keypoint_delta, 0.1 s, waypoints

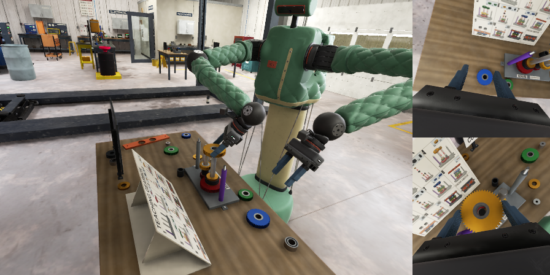R 63 426 791, -61 79 9, 15 0 99, 89. L 269 403 583, -58 79 -19, -33 -1 94, 57. Base. Camera 1395, 3 43 90, 100 -6 0

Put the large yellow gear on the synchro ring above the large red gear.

R502507500500500513496500487 L501500500499501500499501500 B500500500
